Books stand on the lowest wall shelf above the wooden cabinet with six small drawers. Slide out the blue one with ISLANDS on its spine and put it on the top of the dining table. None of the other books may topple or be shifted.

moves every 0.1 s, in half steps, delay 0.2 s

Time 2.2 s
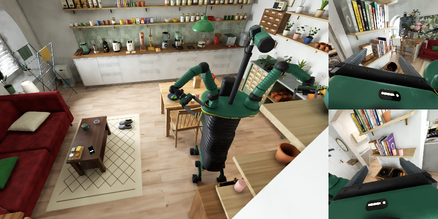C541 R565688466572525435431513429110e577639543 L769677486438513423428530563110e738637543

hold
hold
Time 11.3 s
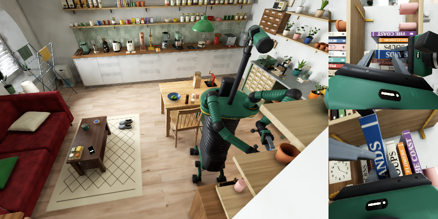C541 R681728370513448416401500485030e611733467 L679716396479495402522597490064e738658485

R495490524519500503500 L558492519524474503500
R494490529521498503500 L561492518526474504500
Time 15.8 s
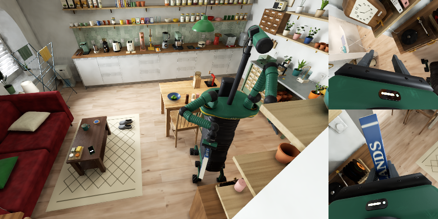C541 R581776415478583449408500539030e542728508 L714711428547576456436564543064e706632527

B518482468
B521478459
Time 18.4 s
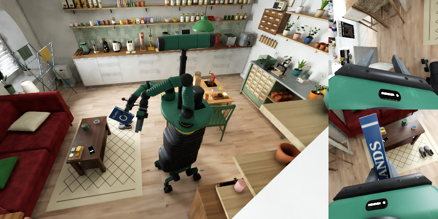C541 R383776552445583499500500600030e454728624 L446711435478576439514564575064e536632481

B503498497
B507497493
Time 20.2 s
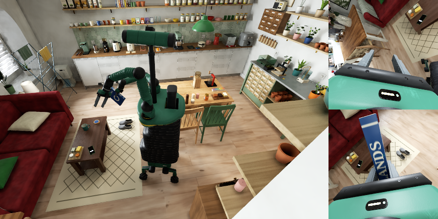C541 R345775655452583528550500587030e440728681 L341711522450576459550564558064e440632515

B562466431
B562466431
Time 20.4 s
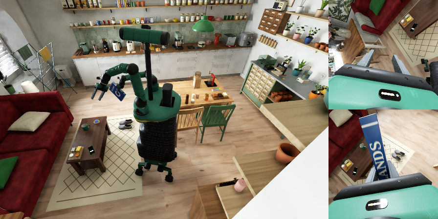C541 R345775674453583531557501582030e440728693 L331710541446576463554565553064e422632529

B562466431
B562466432
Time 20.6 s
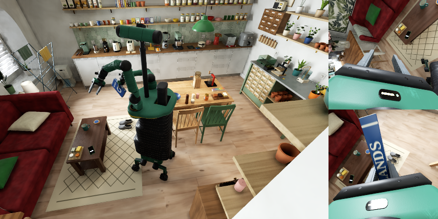C541 R344776695458583536565500576030e441728706 L315711565443576469560564548064e406632543

B560467434
B559468435
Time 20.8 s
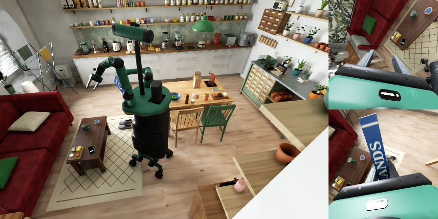C541 R346775717462583541573500568030e445728718 L302711591441577476565564541064e392632561

B557469437
B555470440
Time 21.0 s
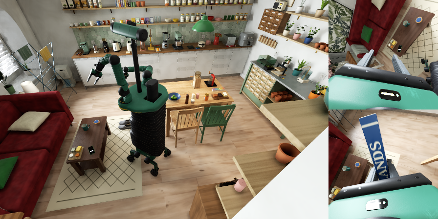C541 R352775740466583544580500560030e450728729 L296711618438576482569564534064e381632578

B552472443
B549475446
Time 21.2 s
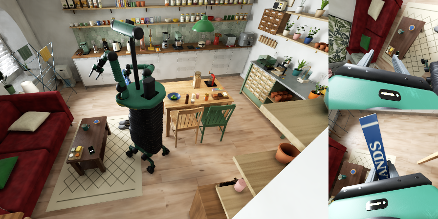C541 R359776760471583547585500552030e455728739 L291711645437576488572564527064e372632595

B545477449
B542478453
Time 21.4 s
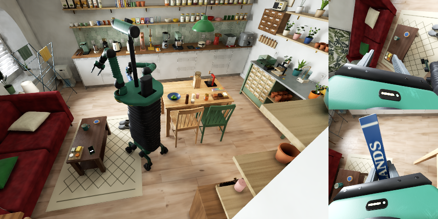C541 R367776777475583550590500544030e460728748 L289711669436576493574564520064e366632611

B538480458
B534483463
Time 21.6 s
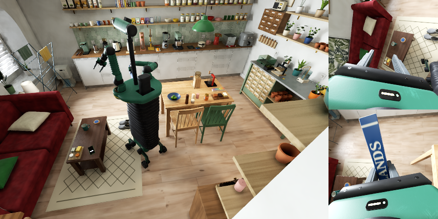C541 R377776794480583552593500536030e466728754 L289711693435576500576564513064e361632626

B530485468
B526488473
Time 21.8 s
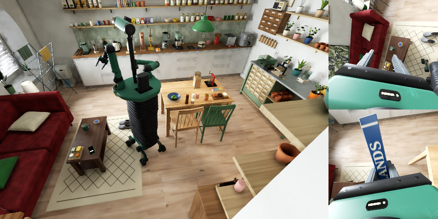C541 R384776805483583553595500530030e470728760 L291711710436576503576564509064e359632637

B520491478
L492500469 B515494484
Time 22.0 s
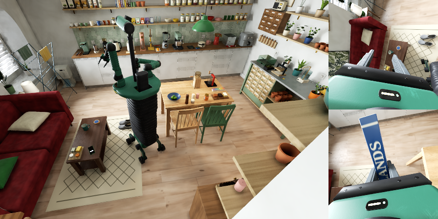C541 R389776812485583553596500527030e473727764 L292711721435576505576564506064e358632646

L494498461 B510496490
L496498465501500498500 B504498495
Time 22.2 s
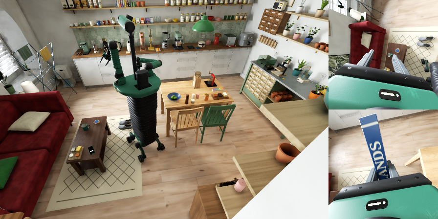C541 R393777818487584553597501524030e475727766 L294711730436576507576564503064e359632651

hold
L503498484
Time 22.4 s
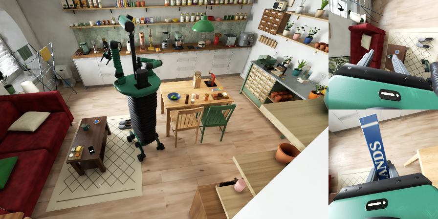C541 R394776818487583554597500522030e475727767 L293711731436576508576564503064e360632653

hold
hold
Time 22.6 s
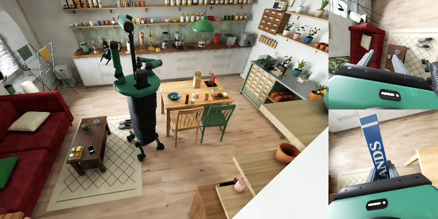C541 R394775817487583554597500522030e475727767 L293711730436576508577564503064e360632653

hold
hold
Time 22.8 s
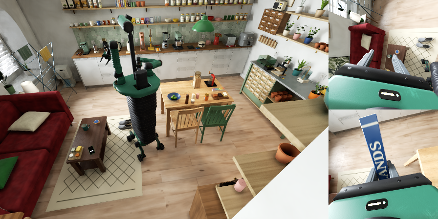C541 R394775818487583554597500522030e476727767 L293711730436576508577564503064e360632653

hold
hold
